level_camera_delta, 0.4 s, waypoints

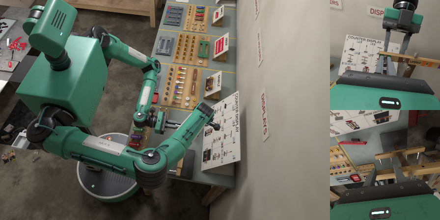R 132 1012 490, -19 98 4, -18 1 -98, 50. L 83 1023 530, 99 1 -17, -17 0 -99, 9. Base. Camera 1299, 1 85 52, 100 -1 0

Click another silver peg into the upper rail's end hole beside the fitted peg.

R499501500500499502500 L499499500500500500491 B500500500
